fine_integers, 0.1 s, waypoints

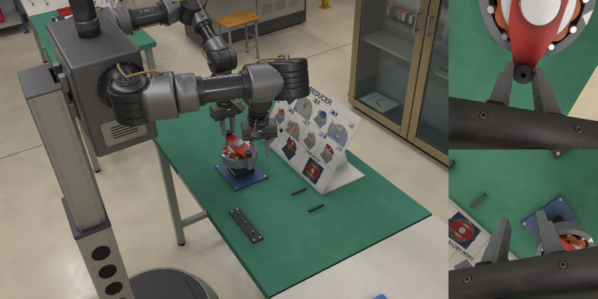R 458 -160 193, 0 0 -100, -91 41 0, 35. L 457 80 149, 0 0 -100, -100 1 0, 25. Base. Camera -126 -1241 1116, 32 75 -59, 89 -45 -9
45822,-15957,19313,-16999,26398,41,3455,45743,7972,14897,22110,-22303,-1,2537,0,0,0

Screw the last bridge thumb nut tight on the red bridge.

45838,-16079,19154,-16998,26393,43,3455,45786,7919,14931,10093,-29741,-3,0,-98,-1,5
